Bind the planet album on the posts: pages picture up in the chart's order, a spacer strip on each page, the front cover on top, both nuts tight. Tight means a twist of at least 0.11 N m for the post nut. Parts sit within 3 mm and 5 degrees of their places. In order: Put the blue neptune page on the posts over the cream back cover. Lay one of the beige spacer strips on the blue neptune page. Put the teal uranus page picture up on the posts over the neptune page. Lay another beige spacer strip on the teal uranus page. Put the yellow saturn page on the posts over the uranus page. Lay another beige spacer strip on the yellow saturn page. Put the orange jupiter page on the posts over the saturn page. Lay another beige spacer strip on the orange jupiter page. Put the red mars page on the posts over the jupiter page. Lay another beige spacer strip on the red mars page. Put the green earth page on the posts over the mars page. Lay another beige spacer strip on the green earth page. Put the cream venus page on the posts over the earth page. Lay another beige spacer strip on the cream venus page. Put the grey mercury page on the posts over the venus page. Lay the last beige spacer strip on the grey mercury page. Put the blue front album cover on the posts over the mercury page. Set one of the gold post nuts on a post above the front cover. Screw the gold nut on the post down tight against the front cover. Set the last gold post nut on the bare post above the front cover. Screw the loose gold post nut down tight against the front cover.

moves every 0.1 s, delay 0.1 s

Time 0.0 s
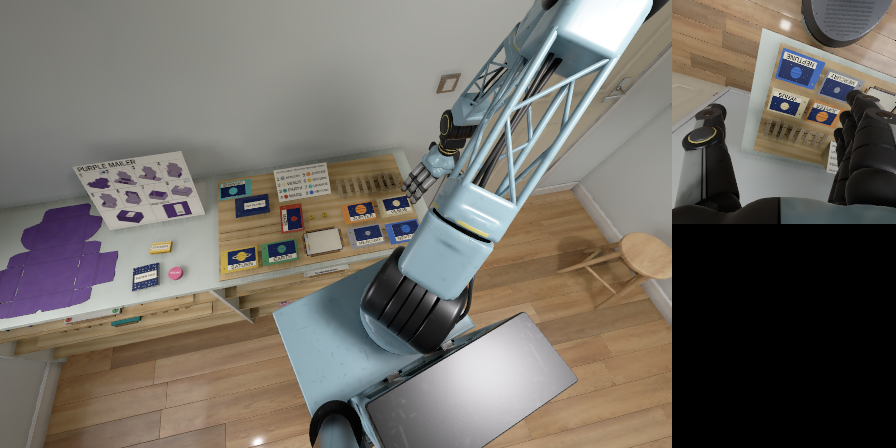C562 R588719408500600500410500456152t500408676i530590678m500590678r470590678e586545357

hold
Ri500503499r500503499
Ri500513494r500513494
Ri500520490r500520490
Ri500527483r500527483
Ri500521485r500521485
Ri500513489r500513489
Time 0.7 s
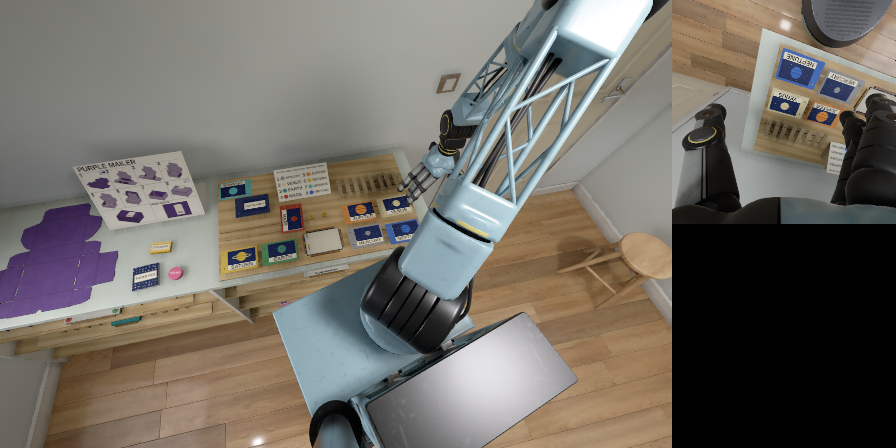C562 R588719408500600500410500456152t500407676i530615665m500590678r470615665e586545357

Ri500507494r500507494
hold
hold
R500501500
R500505500e500505500
R500510500e500511500
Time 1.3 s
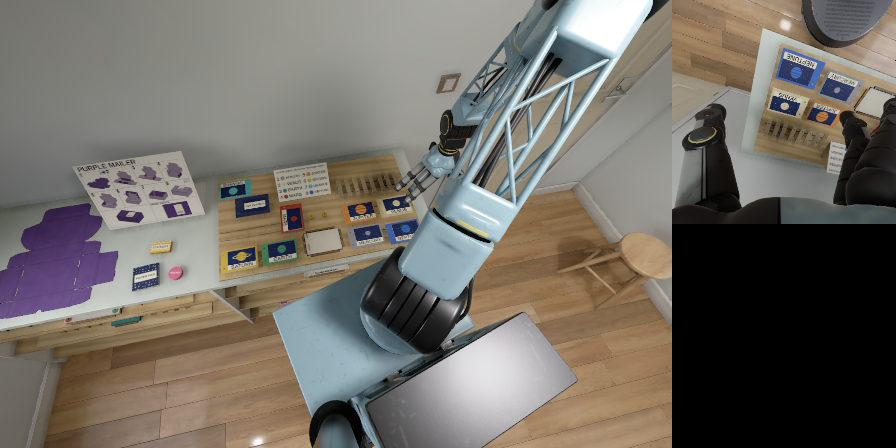C562 R588719408500600500410500456152t500407676i530625657m500590678r470625657e587545357

R500515500e500516499
R500519500e500519500
R500524499e500523502
R500527500e500525504
R499524500e500523502
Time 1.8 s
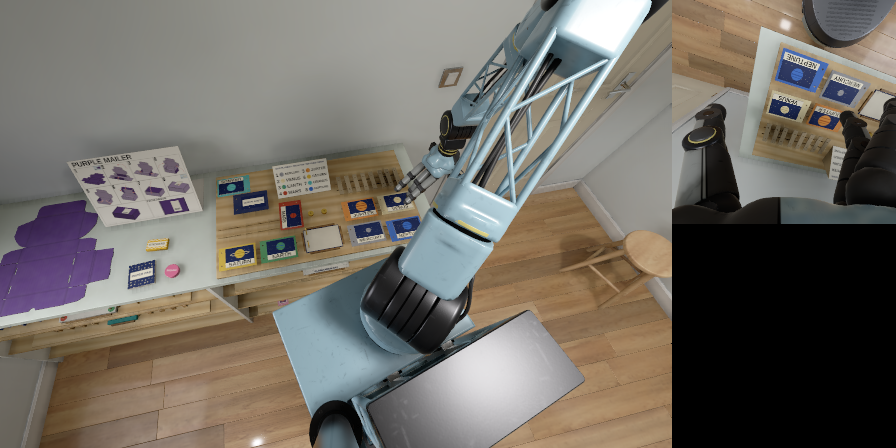C562 R588719408500600500410500456152t500407676i530625657m500590678r470625657e587546358

R499521500e500521500
R499520500e500520499
R500521500e500521500
R500520500e500520500
R500519500e500519500
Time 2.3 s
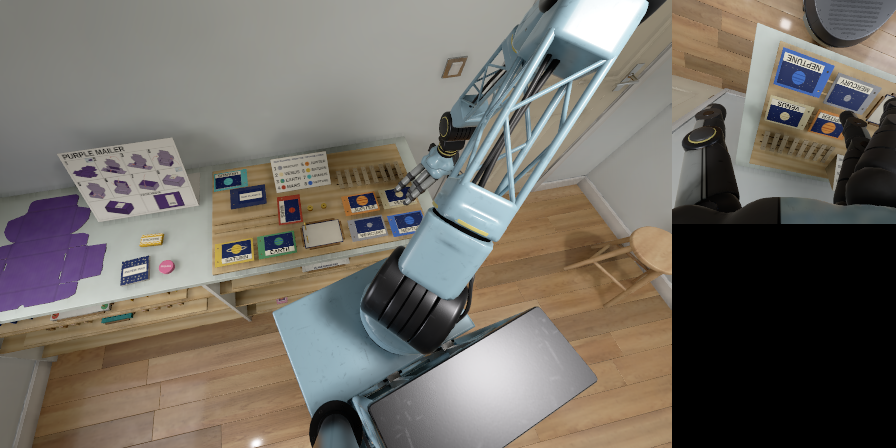C562 R588720408500600500410500456152t500407676i530625657m500590678r470625657e587546359

R500519499e500519500
R500519500e499519499
R500520500e499521499
R499521500e500522499
R499522500e500522500
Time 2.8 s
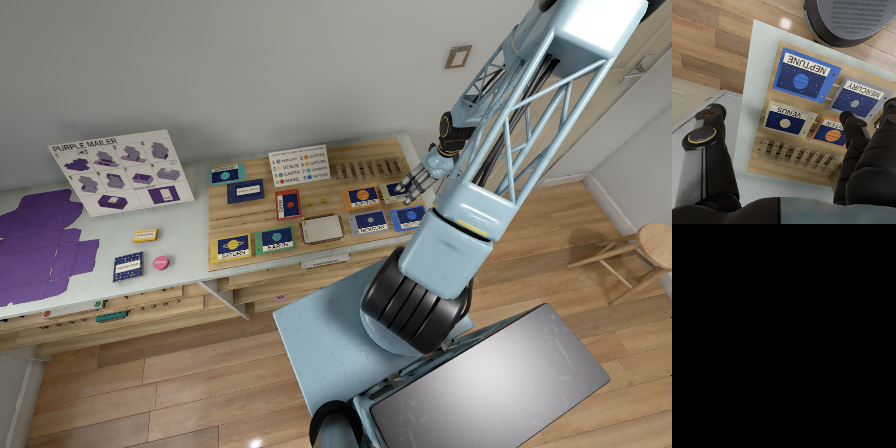C562 R588720408500600500410500456152t500407676i530625657m500590678r470625657e586546358

R500522500e500522500
R500523500e500522501
R500521500e500521500
R500521500e500521500
R500520500e500521499
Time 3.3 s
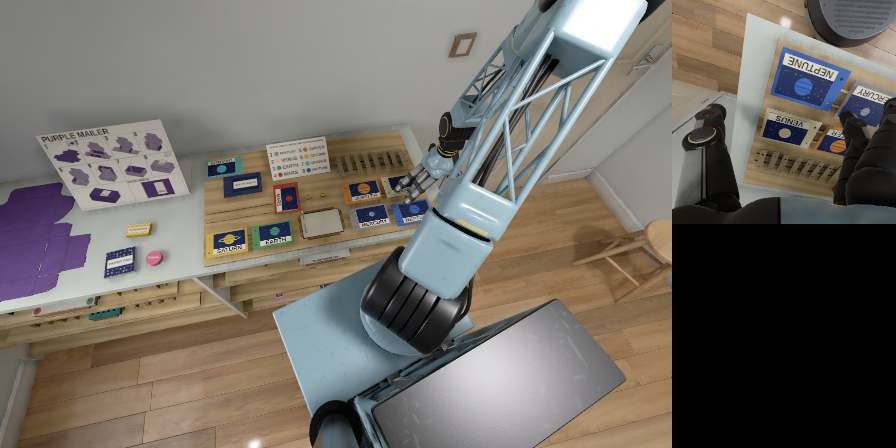C562 R588720408500600500410500456152t500407676i530625657m500590678r470625657e587546359

R500521499e500521500
R500520500e500520500
R500519500e500519499
R500515500e500517496
R500510499e499512496
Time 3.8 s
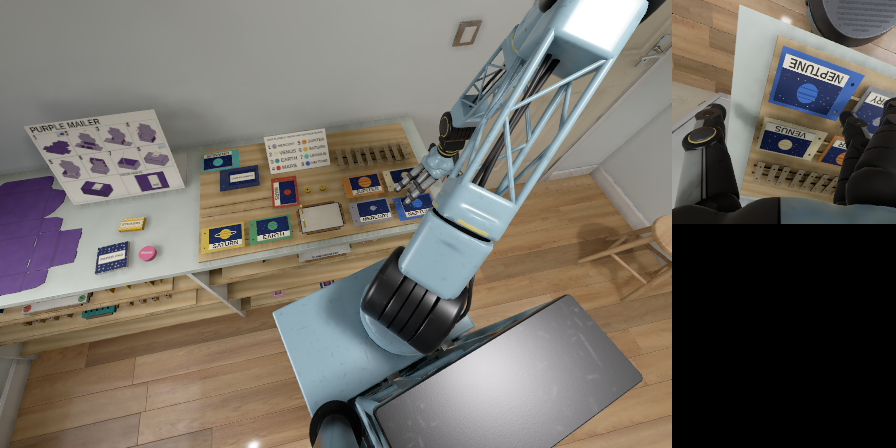C562 R588720408500600500410500456152t500407676i530625657m500590678r470625657e587546358

R500504500e500506498
R500501500
hold
hold
hold
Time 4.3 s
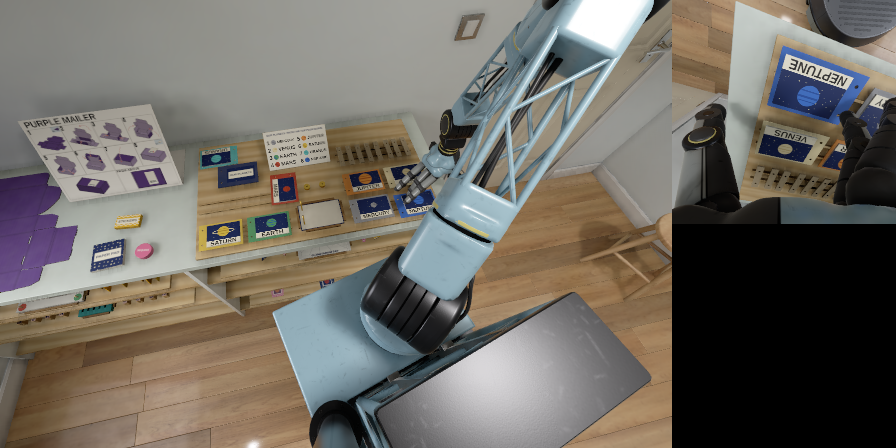C562 R588719408500600500410500456152t500407676i530625657m500590678r470625657e586545357

R499501498500501500500t500503500m500498500
R497502497500503500500t500506500m500494500
R495503495500504500500t500509500m500491500
R493504494500505500500t500510500m500490500
R492505492500506500500t500510499m500490499
R492505491500507500500t500508499m500490499
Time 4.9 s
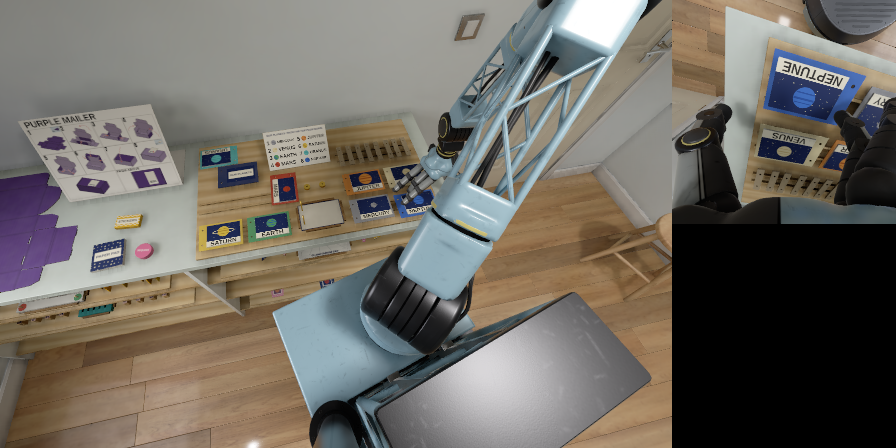C562 R586720406500600500408500461140t500417676i530625657m500580679r470625657e585545358

R492504491500507500500t500507500m500490500
R491504492500506500500t500506500m500490500
R492505491500506500500t500507500m500489500
R492505492500506500500t500507500m500490500
R493504493500506500500t500508500m500495500
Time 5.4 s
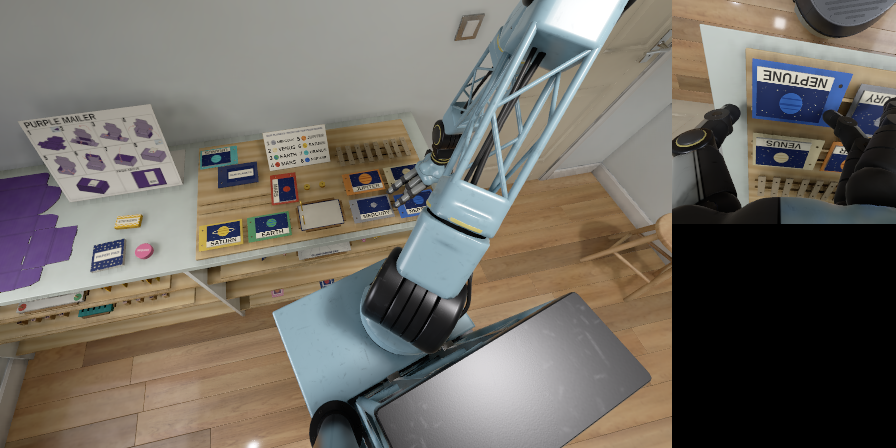C562 R582722401500600500404500472112t500428676i530625657m500564678r470625657e580544361

R494504494500505500500t500508499m500496500
R495503495500503500500t500509500
R497502497500502500500t500499500i500499501m500494500r500499501
R499501498t500506501i500494505m500483500r500494505
Rt500500499i500500501m500501500r500500501
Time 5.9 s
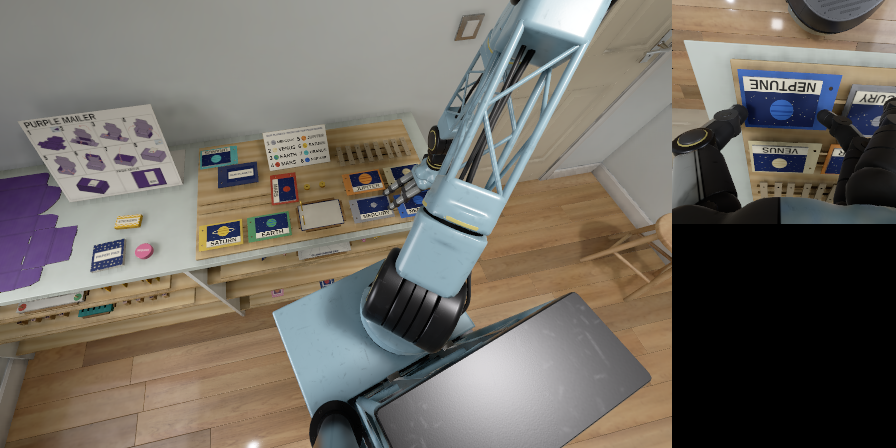C562 R579724399500600500402500480095t500437676i530625657m500556678r470625657e577545363

Rt500504499
hold
Rt500502500
R499502500i500501499m500501500r500501499
R499505500
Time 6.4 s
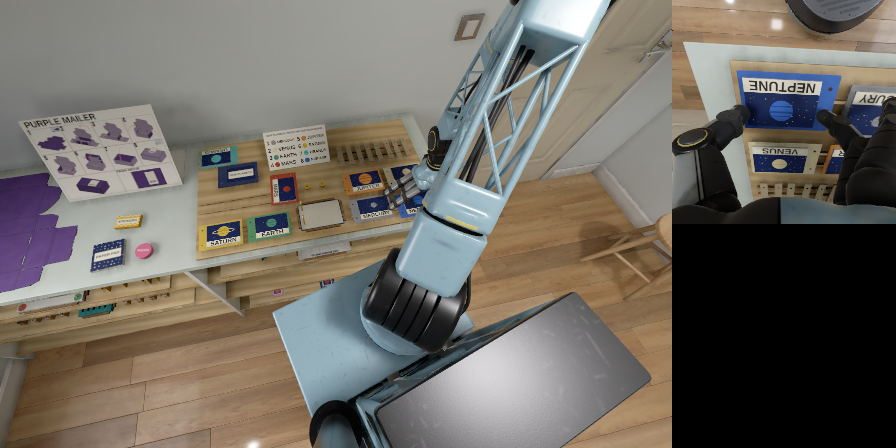C562 R579724398500600500402500480093t500440676i530624658m500556678r470624658e577545363

R499506500
R500506500
R500505500
R500505500
R500504500
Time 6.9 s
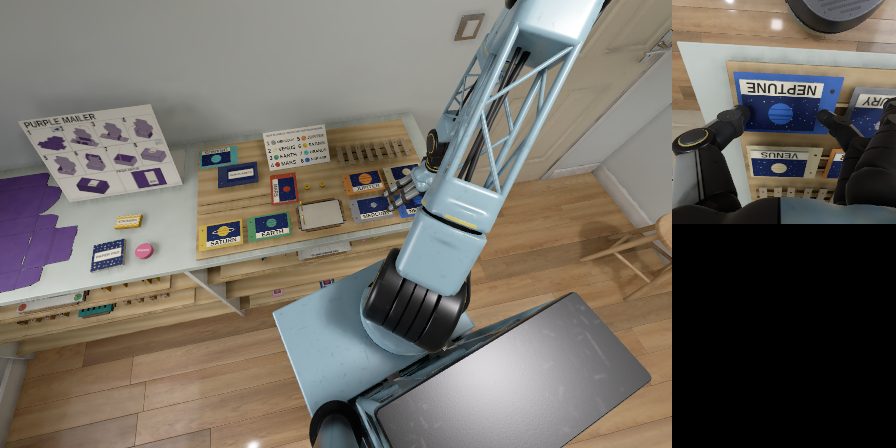C562 R578727398500600500402500480092t500441676i530624657m500557678r470624657e576547365

R500503500
R500502500
R500502500
hold
R500501500
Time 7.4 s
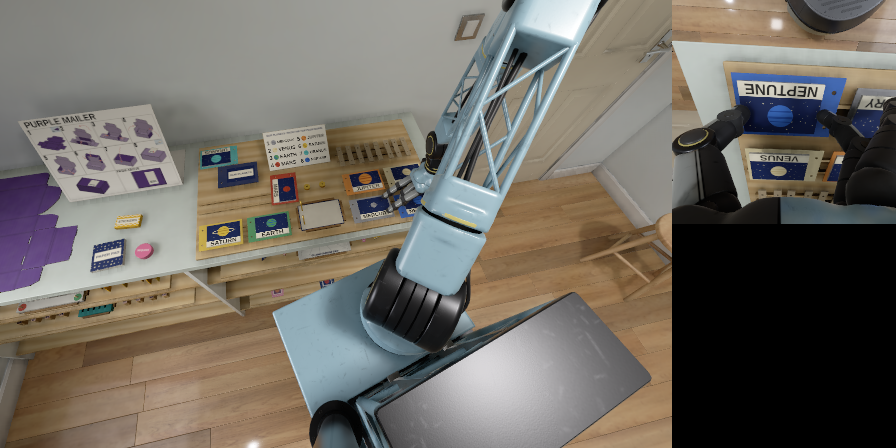C562 R578729398500600500402500480092t500441676i530624657m500557678r470624657e576548366

R500501500
R500502500
hold
R500499500
hold
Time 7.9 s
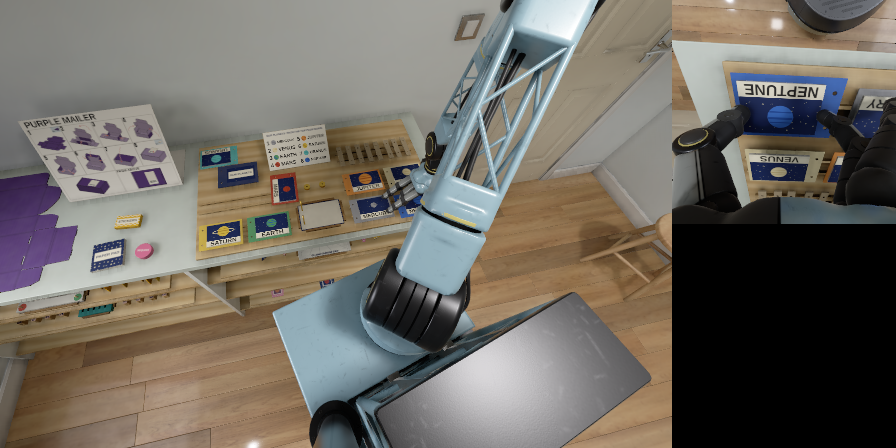C562 R578729399500600500402500480092t500441676i530624657m500557678r470624657e576548367

hold
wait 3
R500501500500501500500t500502500m500497500
Rt500505500m500494500
Rt500509500m500491500
Rt500511500m500489500
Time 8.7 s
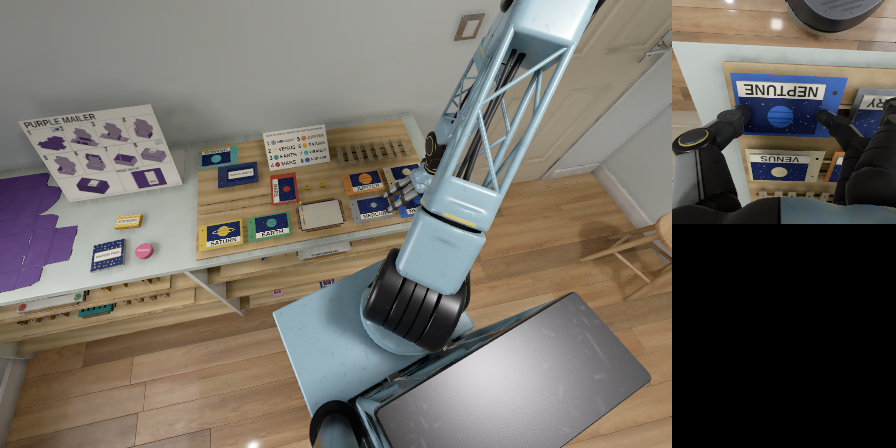C562 R578729399500600500402500481090t500442676i530624657m500555678r470624657e576548367

Rt500502500i500499501m500495500r500499501
Rt500502500i500494505m500494500r500494505
Ri500493506r500493506
Ri500492506r500492506
R500500500i500492506r500492506
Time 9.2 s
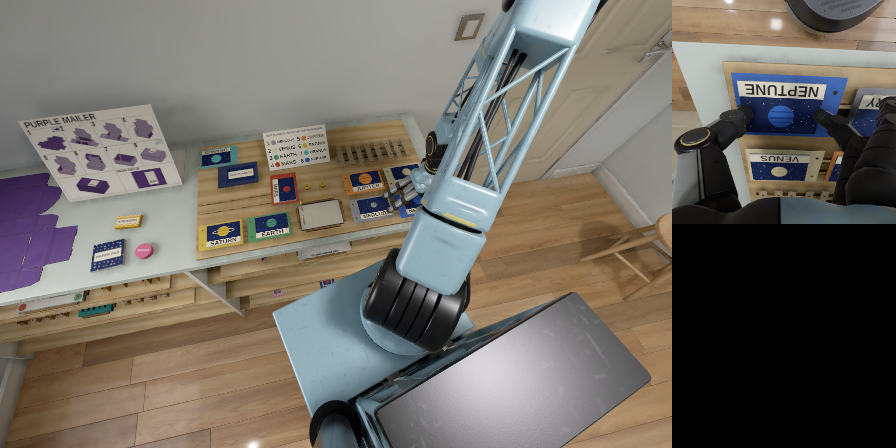C562 R578729399500600500402500481085t500444676i530620661m500552678r470620661e577548366

R500499500i500492506r500492506
R500498500i500493505r500493505
R500496500i500493505r500493505
R500494500
R498493500
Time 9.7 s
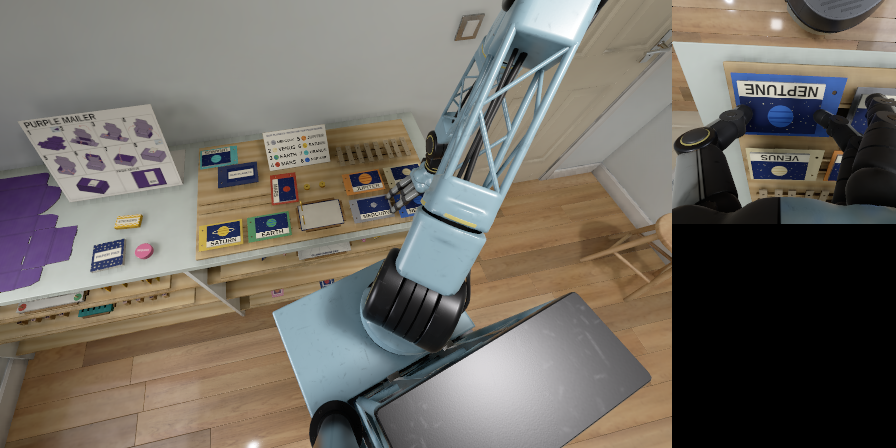C562 R578728398500600500402500481085t500444676i530609669m500552678r470609669e576548366

R488491499
R476489499
R463487498
R454487498
R448489497
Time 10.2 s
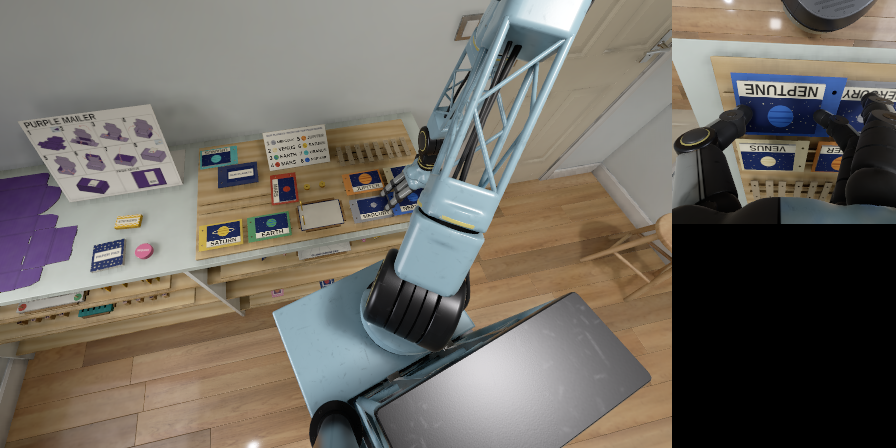C562 R569723398500600500402500481085t500444676i530606671m500552678r470606671e569543364

R445489497
R443490497
R443490497
R443491496
R443491497
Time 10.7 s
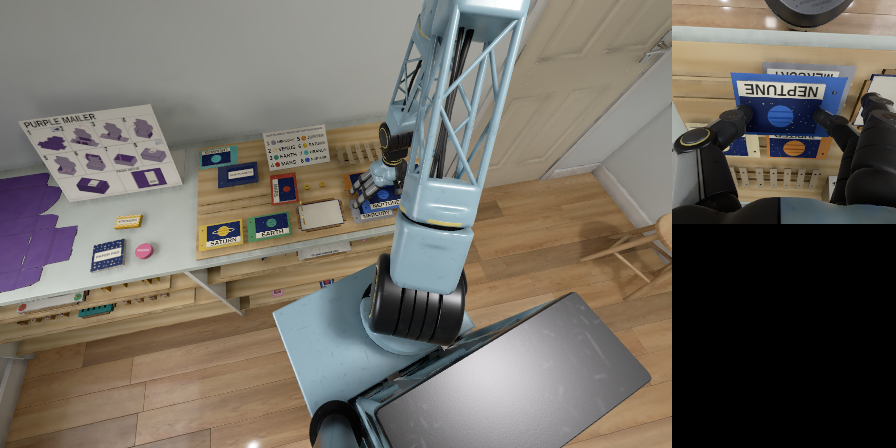C562 R540717397501600500402501481085t500444676i530606671m500552678r470606671e546537365

R443491497
R443492497
R443492497
R444492497
R448493497
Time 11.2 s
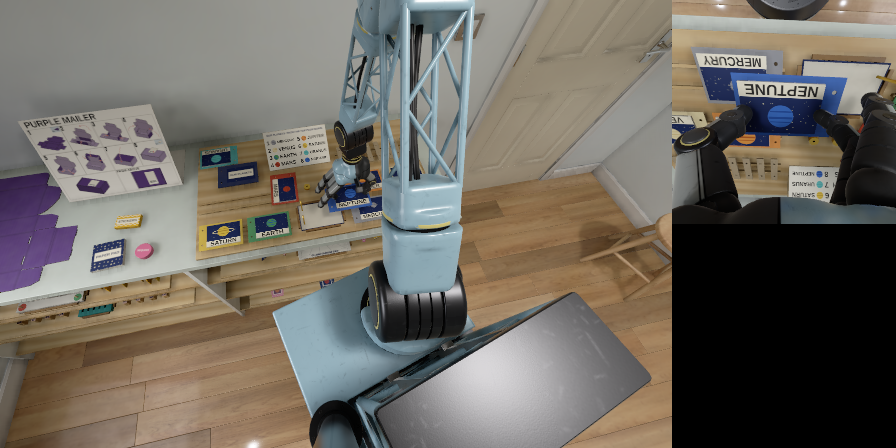C562 R510713395501600500402501481085t500444676i530606671m500552678r470606671e524534361

R454495498
R464497498
R474499499500501501500
R487500499
hold
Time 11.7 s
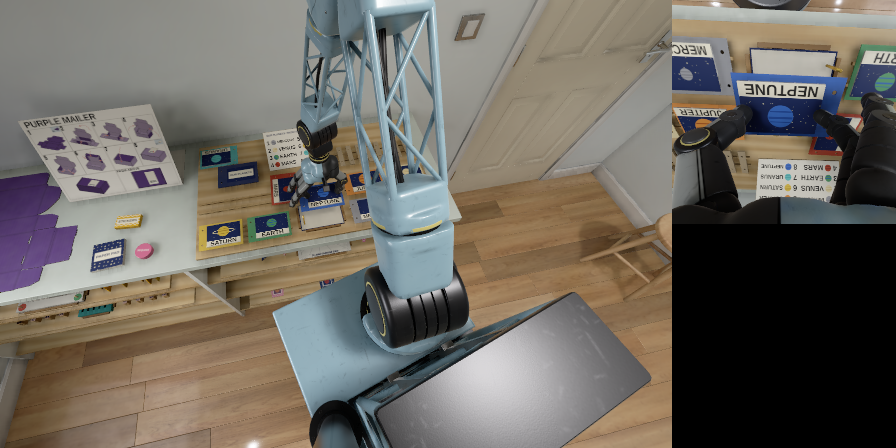C562 R488710394501600500402501481085t500444676i530606671m500552678r470606671e511533358

hold
hold
R500500500
R500501497
R502502492500499500500
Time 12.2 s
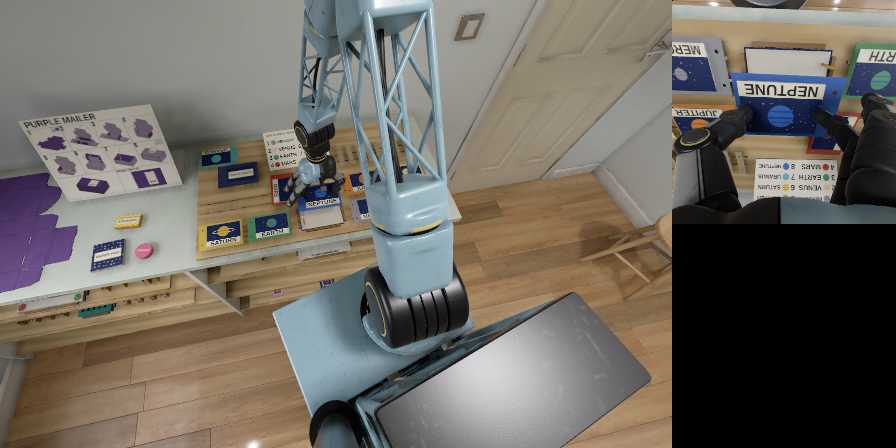C562 R487711394500600500402500482085t500444676i530606671m500552678r470606671e510533358

R503503487
R503505484500499500500
R502505486
R501505492
R501505498
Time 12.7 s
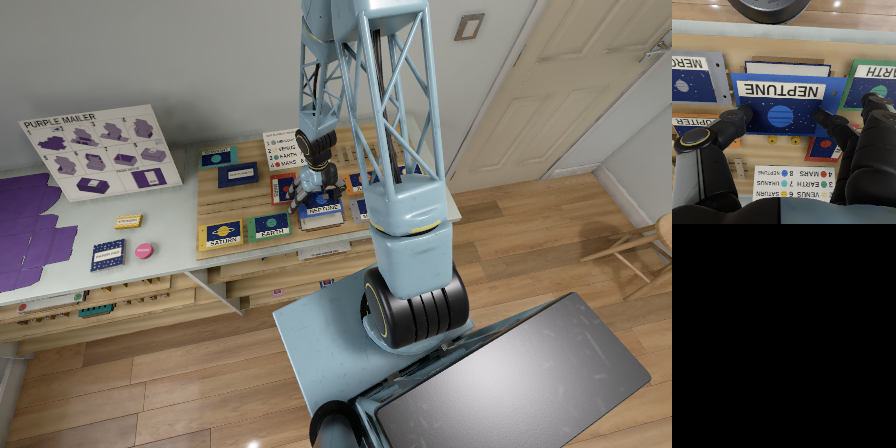C562 R488713388500600500402500480085t500444676i530606671m500552678r470606671e508533358

R500506500
R500507501
R500507500
R500507500
R500506500
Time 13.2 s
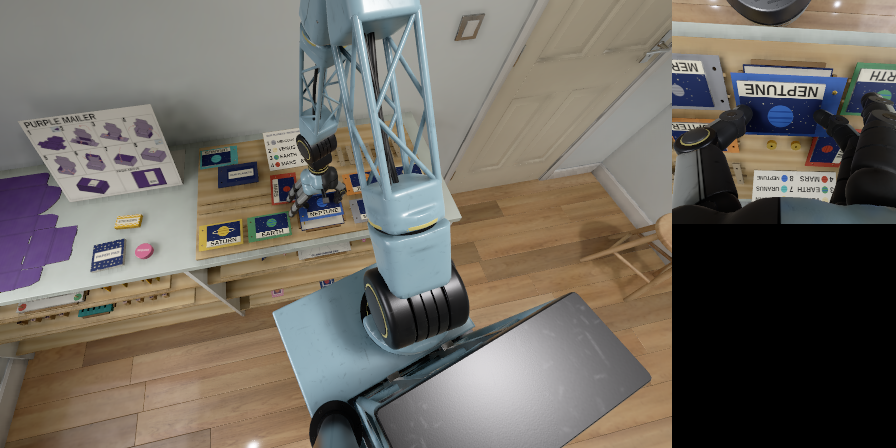C562 R488716387500600500402500480085t500444676i530606671m500552678r470606671e507536360

R500505500
hold
hold
hold
R500512500t500502500i500501499m500496500r500501499
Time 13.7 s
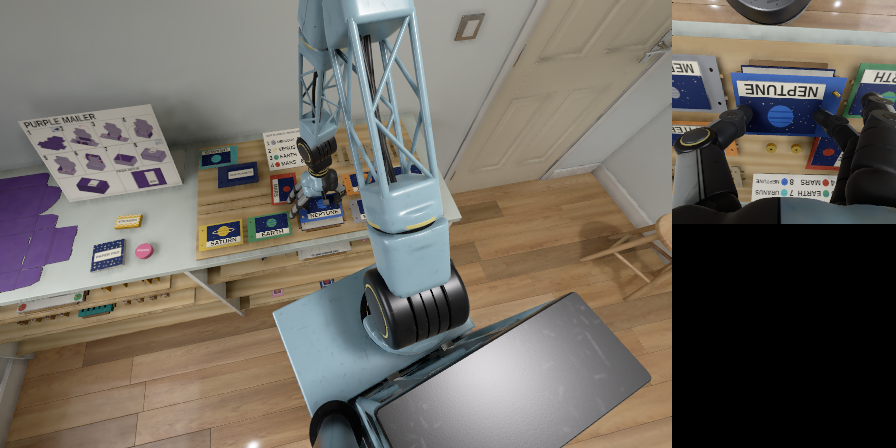C562 R488718387500600500402500480085t500444676i530606671m500552678r470606671e506537361

R500525500t500499500i500509494m500501500r500509494
R500529500t500496500i500515490m500505500r500515490
R500523500t500495500i500515488m500507500r500515488
R501511500i500511491r500511491
R500502500i500506495r500506495
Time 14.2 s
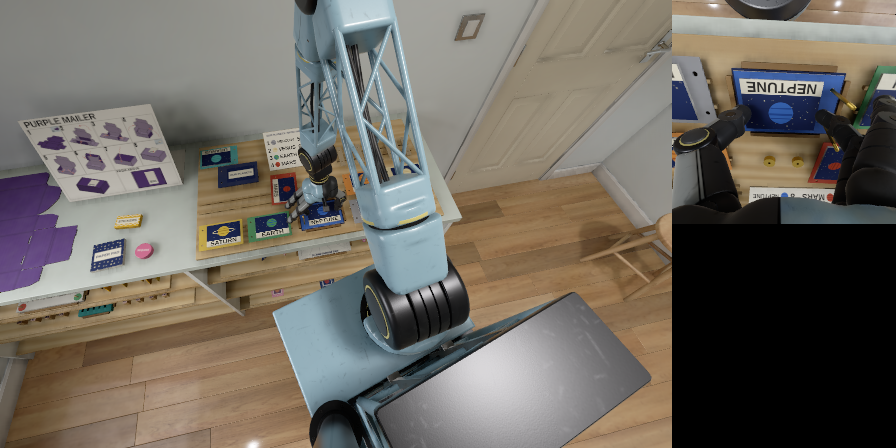C562 R489728387500600500402500480091t500441676i530619662m500556678r470619662e501545368

R500495500
R500491499
R500487500
R500486500
R500490500
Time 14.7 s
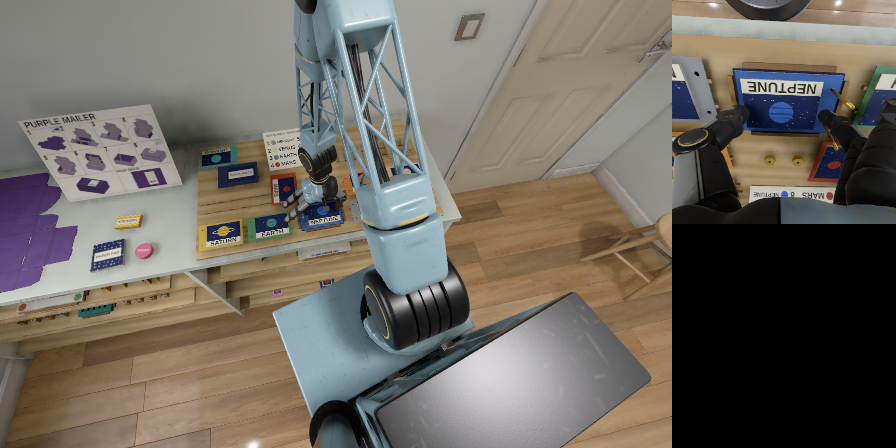C562 R488726387500600500402500480096t500439676i530625657m500559678r470625657e502543367

hold
hold
hold
R506489506500504500500t500497500m500503500
R512479512500508500500t500493500m500506500
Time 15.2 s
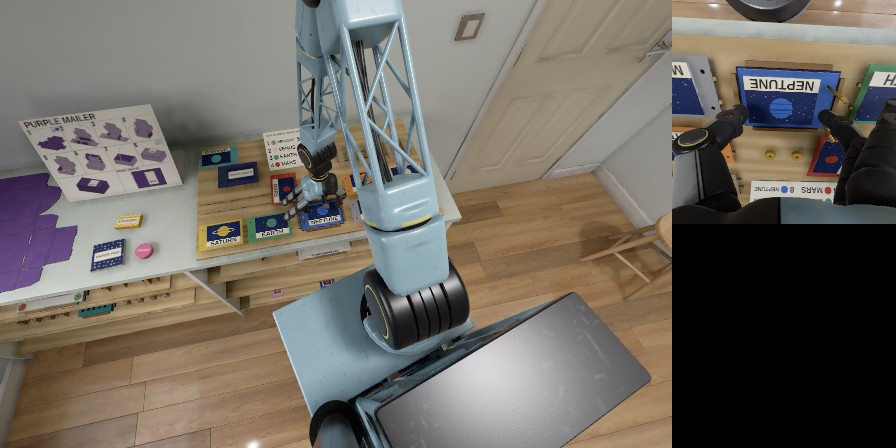C562 R488723387500600500402500480096t500439676i530625657m500559678r470625657e503541365

R517474519500512500500t500490500m500509500e522483488
R518476523500515500500t500488500m500511500
R520481529500518500500t500490500m500511500
R526487532500519500500t500489500m500511500
R533494537500521500500t500490500m500511500
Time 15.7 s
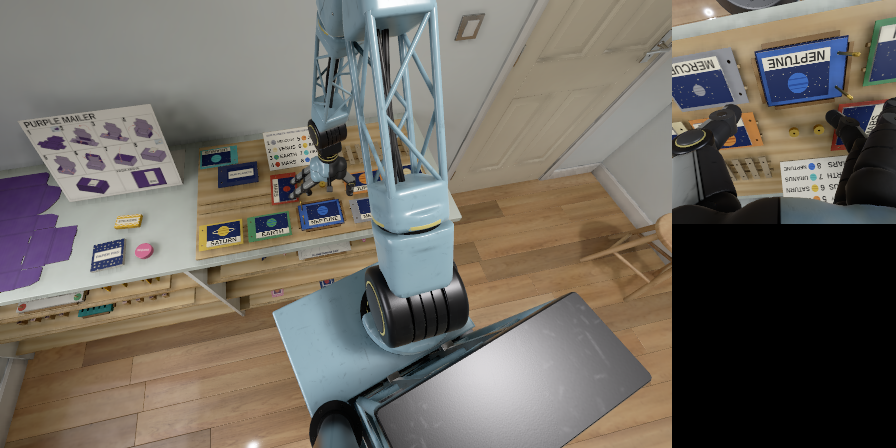C562 R497712398500600500400500503121t500427676i530625657m500571678r470625657e514534360

R537499540500522500500t500487500m500511500
R540503542500523500500t500486500m500511500
R544505544500524500500t500492501m500508500
R546507545500524500500
R548509545500524500500t500498499
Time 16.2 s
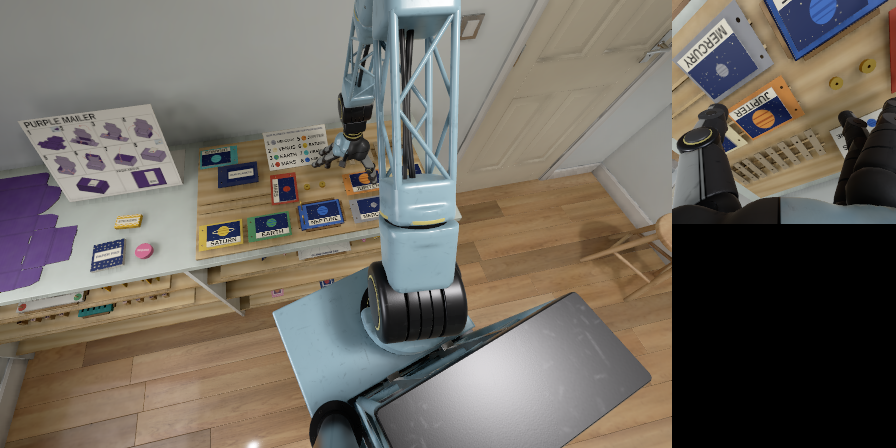C562 R517711419500600500410500543152t500409676i530625657m500590678r470625657e525539367

R549510546501523500500t500498499
R549511546501523500500
R549511544501523499500
R547511543501522499500
R546511542501521500500e513528521
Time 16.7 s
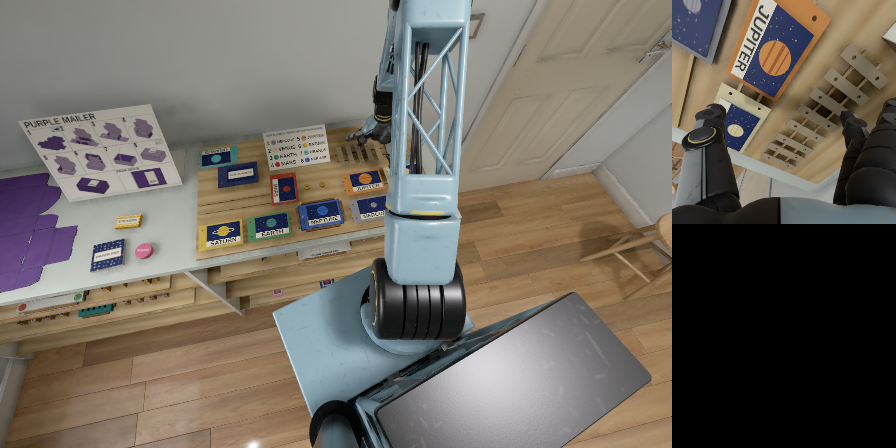C562 R542717443500600499437500578152t500407676i530625657m500591678r470625657e536551379

R544512540501519500500e513530520
R541512537501517500500
R537511533501515500500
R532509528501513499500
R527508523501511499500
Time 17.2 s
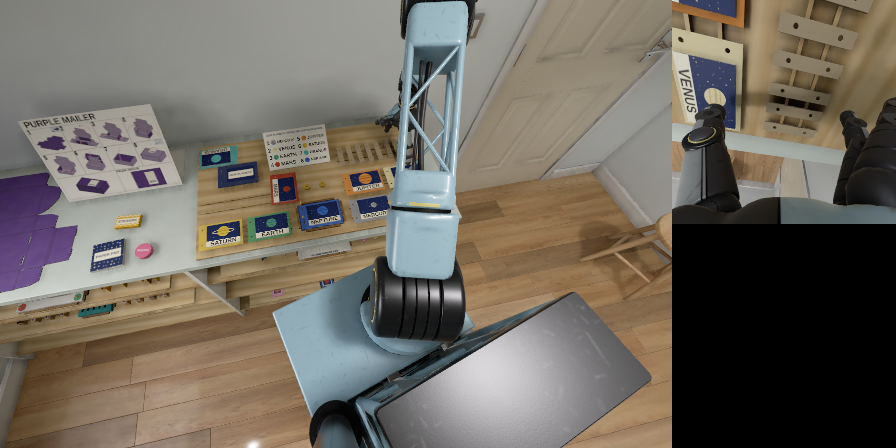C562 R565723463499600499467501594152t500407676i530625657m500591678r470625657e544567389

R518506517501508500500
R513504512501505500500
R507502506
hold
R500500500
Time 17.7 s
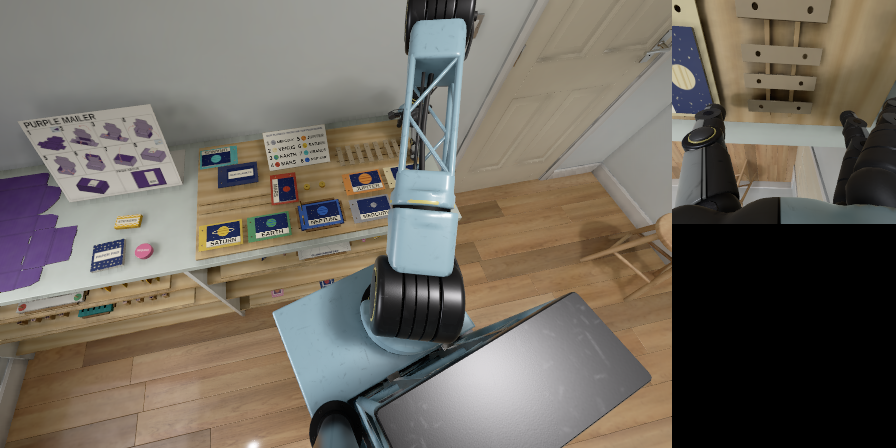C562 R574726471500600499480500598152t500407676i530625657m500591678r470625657e548575393

hold
Rt500502500m500498500
R500504499500501500500t500506500m500495500
R500508498t500508500m500492500
R501510499t500510500m500490500
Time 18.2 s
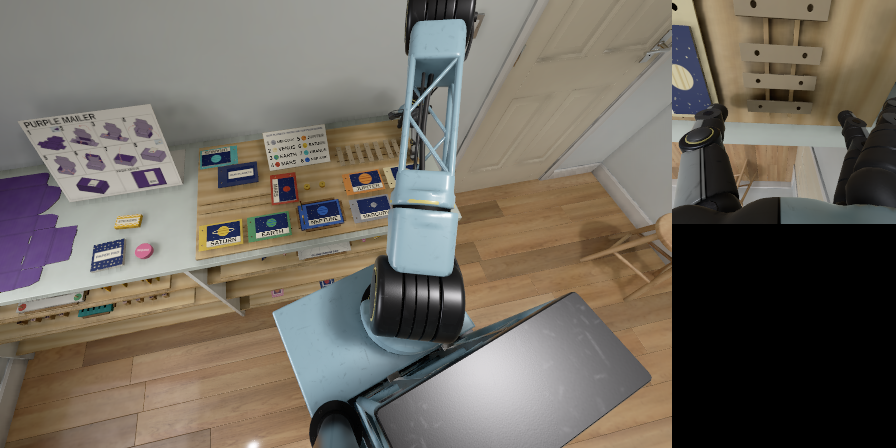C562 R575727471500600500480500598152t500411676i530625657m500586679r470625657e548576393

R500510500t500510500m500490500
R500509500t500509500m500490500
R500508500t500507499m500490499
R500506500t500506499m500490499
R500504500t500506500m500490500
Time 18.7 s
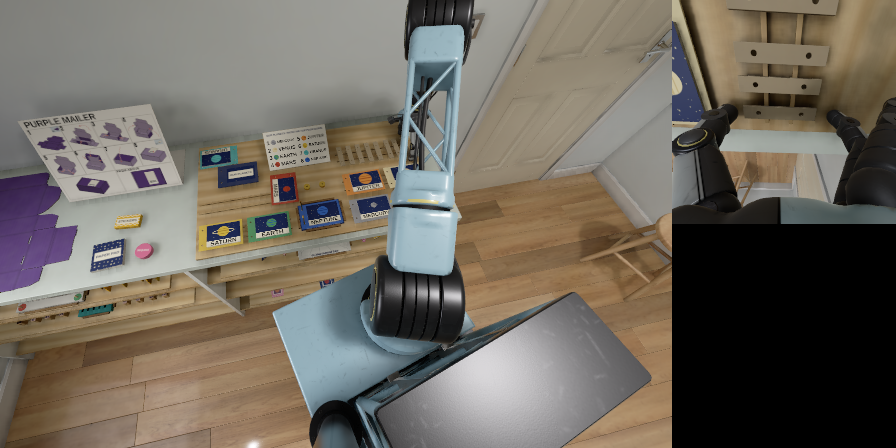C562 R575732471500600500480500598122t500425676i530625657m500570678r470625657e549579395

Rt500508500m500489500
R500503499t500510500m500487500
Rt500510500m500488500
Rt500510500m500494500
Rt500510500m500494501
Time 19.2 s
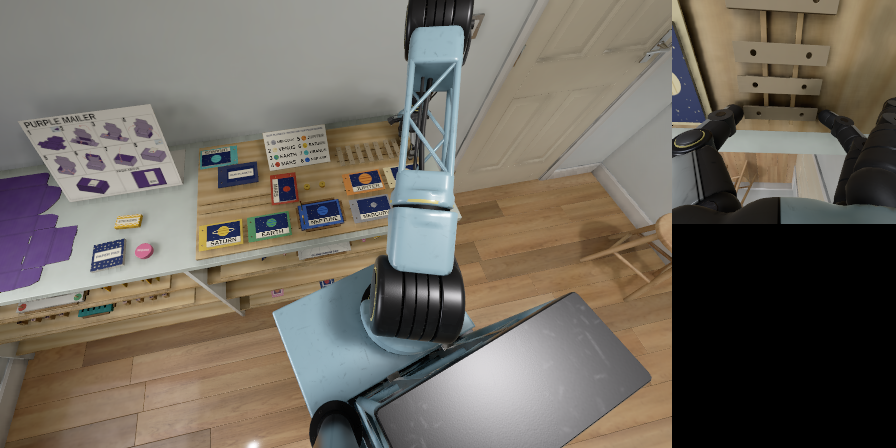C562 R575732471500600500480500598103t500432676i530625657m500558677r470625657e549580395

Rt500510500
Rt500498501m500497501
Rt500499501i500498502m500493501r500498502
R499502500i500495504r500495504
R499500499t500503500i500494505m500492500r500494505
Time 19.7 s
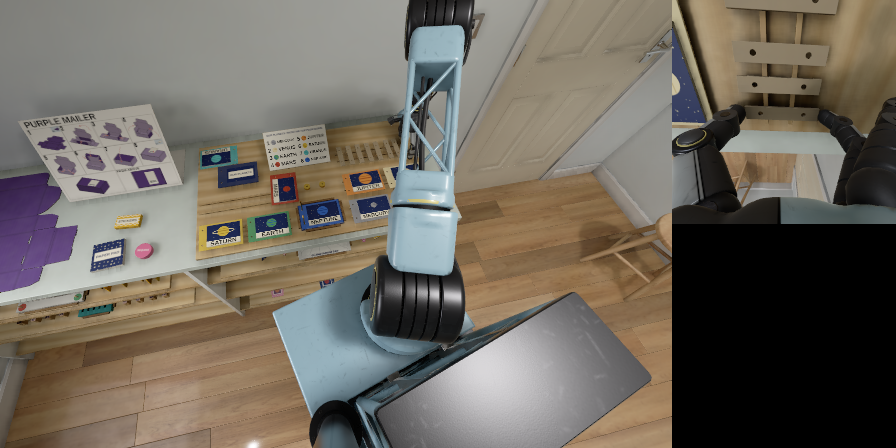C562 R575732471500600500480499598099t500435676i530624658m500558678r470624658e549579395

R500497499t500504500i500495504r500495504
R499493498i500493505r500493505
R493489493
R485487486i500494504r500494504
R476487479i500496503r500496503
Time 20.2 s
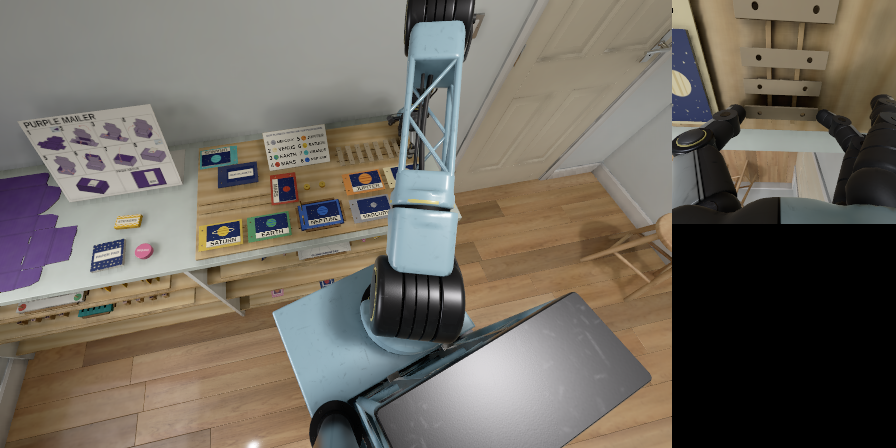C562 R573729469500600500480500598098t500435676i530614665m500556678r470614665e548577393

R471488473
R464489468
R459489464499501500500
R455491461
R453492459
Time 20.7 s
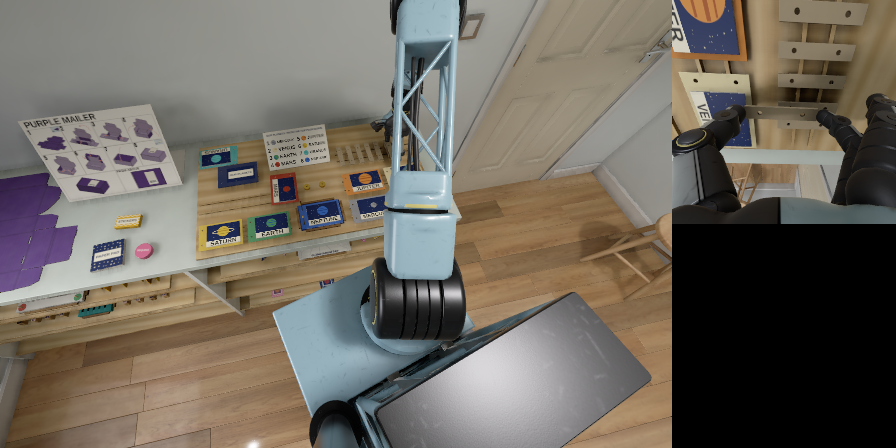C562 R555723453500600500481500598098t500435676i530611668m500556678r470611668e538562387

R451493457
R449493456
R448494456
R449495456e465481480
R449495456
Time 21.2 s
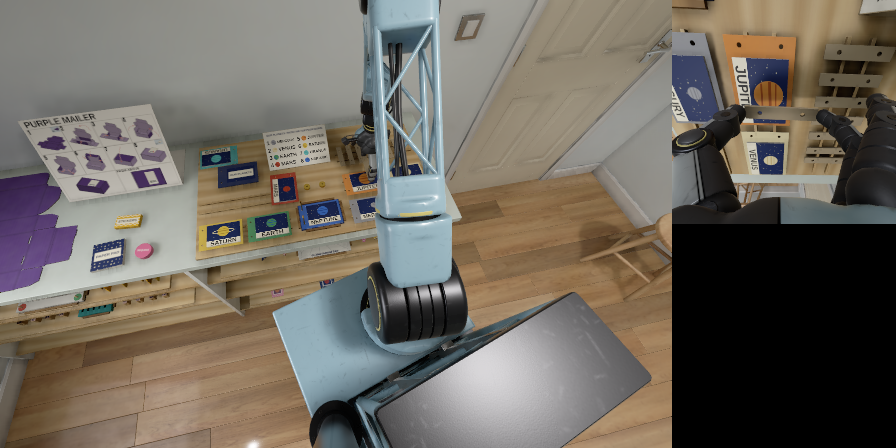C562 R528719431500600500481500598098t500435676i530611668m500556678r470611668e523549377

R448495456
R449495456
R450495457
R450495458
R452495459
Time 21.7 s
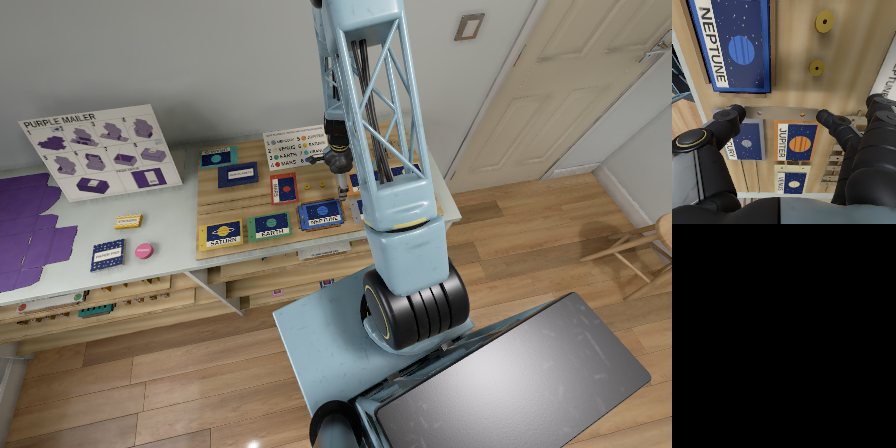C562 R501717408500600500481500598098t500435676i530611668m500556678r470611668e505541365

R455495462500499500500
R460496465
R465497470
R471497475
R478497482
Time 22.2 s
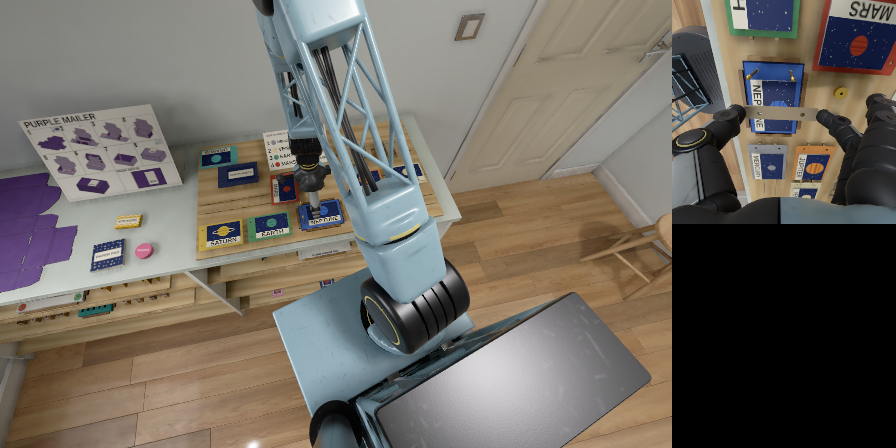C562 R480714389500600501480499598098t500435676i530611668m500556678r470611668e489536352

R485498487
R493499494
R498500498
hold
hold
